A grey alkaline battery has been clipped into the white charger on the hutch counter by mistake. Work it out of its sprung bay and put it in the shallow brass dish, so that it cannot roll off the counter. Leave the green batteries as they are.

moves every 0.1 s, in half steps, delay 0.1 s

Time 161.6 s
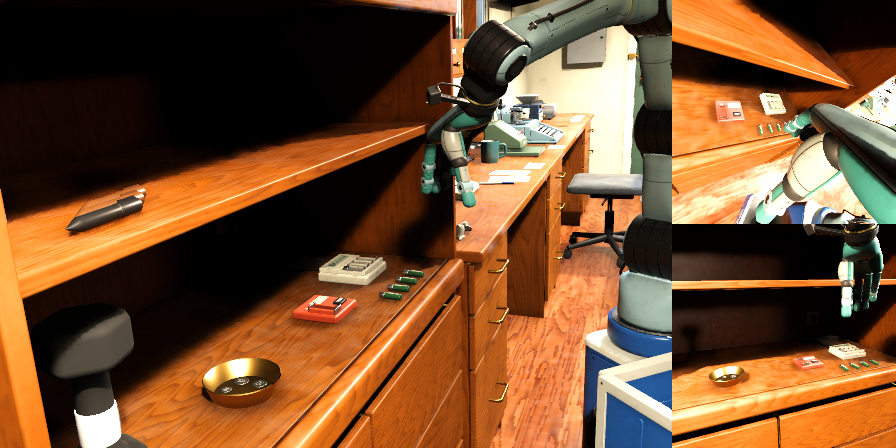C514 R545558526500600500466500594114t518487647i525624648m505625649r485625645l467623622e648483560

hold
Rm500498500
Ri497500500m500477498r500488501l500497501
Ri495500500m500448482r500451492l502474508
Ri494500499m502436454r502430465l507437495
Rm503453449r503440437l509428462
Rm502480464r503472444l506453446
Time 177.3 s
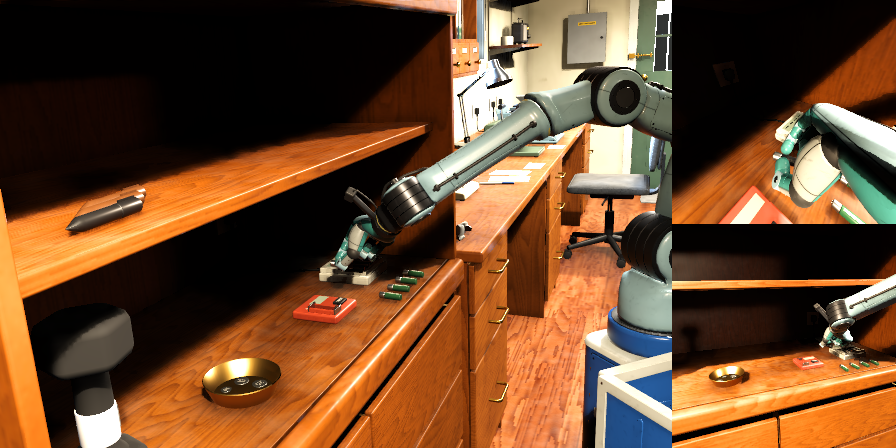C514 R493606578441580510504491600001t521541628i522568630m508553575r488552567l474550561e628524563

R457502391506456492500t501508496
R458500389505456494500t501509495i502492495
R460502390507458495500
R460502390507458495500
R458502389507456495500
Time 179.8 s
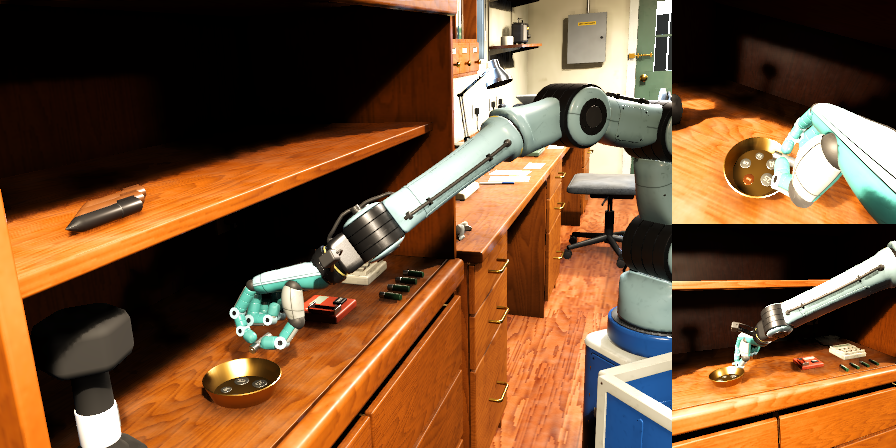C514 R461609488464590476412476541001t522541628i522567630m508553575r488551568l474550561e602530539

R459526456
R459532460
R466536473
R476534486t500505498
R484532497
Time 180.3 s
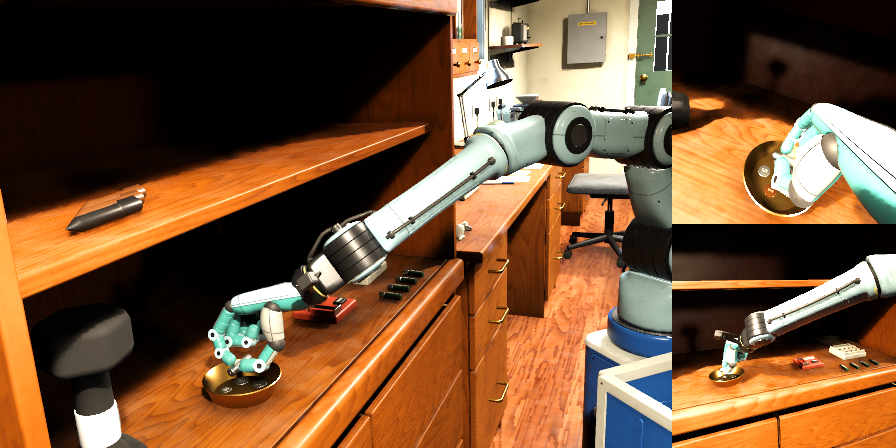C514 R453615480464590476412476541001t522541628i522567630m508553576r488551568l474550561e593537533

R490528502
R494526504
R496518503
hold
hold
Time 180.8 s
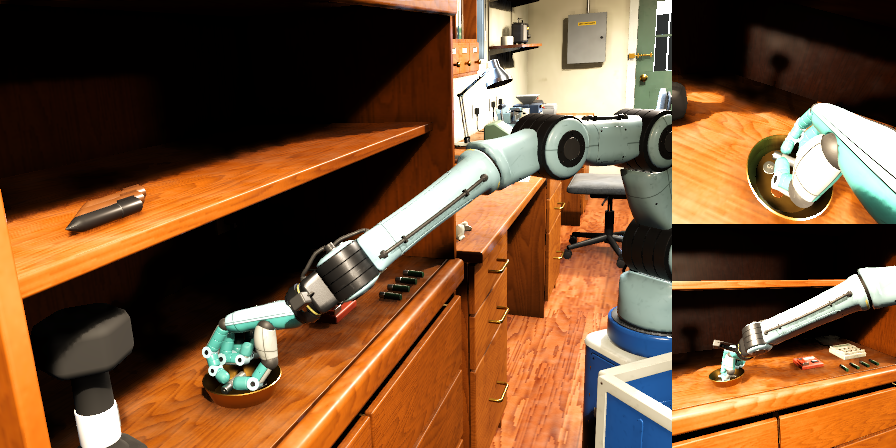C514 R451621479464590476412476541001t522541629i522568630m508553576r488551568l474550561e590542532

hold
Rt500503498i500497498
R500498500t500501500i500499500
Rt500499500i500501500
hold
Rt500498500i500502500
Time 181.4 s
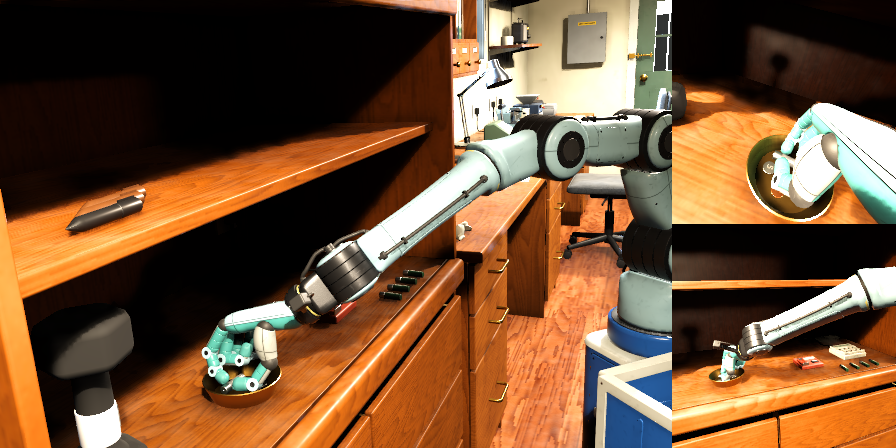C514 R450621479464590475412476541002t522541629i522568630m508553576r488551568l474550561e590542532

Rt500497500i500504500m500499502r500499502l500499502
Rt499495500i499506500m500499506r500500504l500500503
Rt499497500i499505500m500499508r500500505l501498506
Rm500500507r500499505l500499504
Rm500500503r500500504l500500503
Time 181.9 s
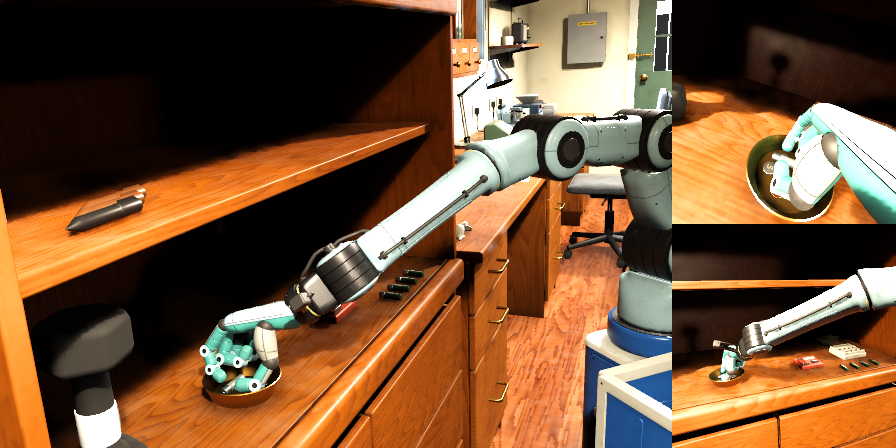C514 R450621479464590476412476541009t521536629i521574630m508552582r488550572l474549565e590542532

R500496500m500500503r500500502l500500502
R505484498r500500502
R513468495m500500503l500500502
R526450488r500499502l501500501
R537444482l501499501
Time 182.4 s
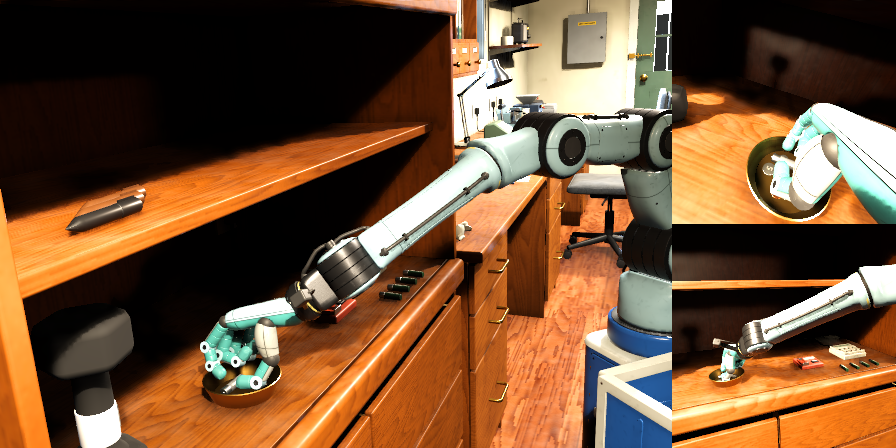C514 R451619479464590475412476541009t521536629i521575630m508552587r488550576l474548569e591541532

R561448469497498501500
R585460461495498502500r500499501l500499501
R599466455492498503500r500499501
R605470453492498503500
R603472452493498501500
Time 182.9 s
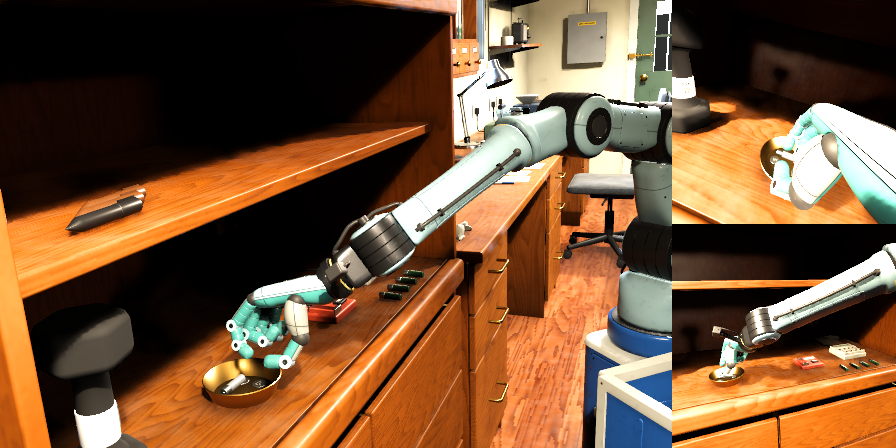C514 R466608472463589473412475541009t521536629i521575630m508552588r488548578l474547571e603533533

R598474454495498502500
R579480465496498500500
R557484474497498501500
R531492486
hold
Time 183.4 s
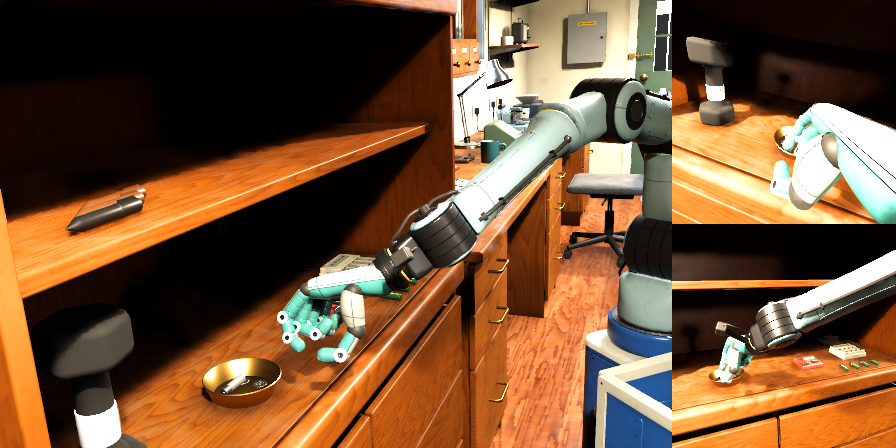C514 R485602463461586468412475541009t521536629i521575630m508552588r488548578l474547571e617528535

hold
hold
hold
hold
hold
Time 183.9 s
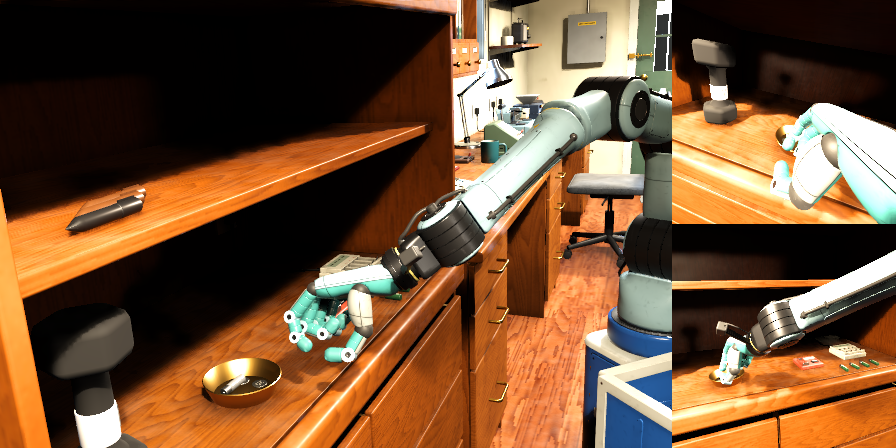C514 R487602463461587468412476541009t521536629i521575630m508552588r488548578l474547571e618528535

hold
hold
hold
hold
hold
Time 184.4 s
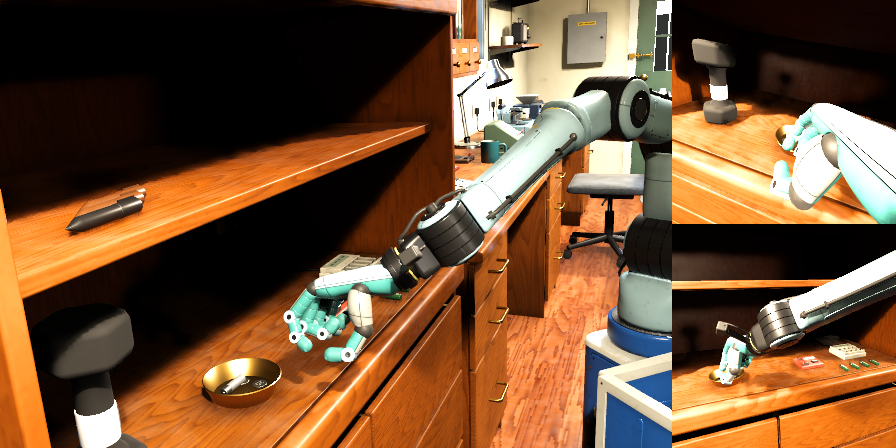C514 R487602463461587468412476541009t521536629i521575630m508552588r488548578l474547571e618528536

done
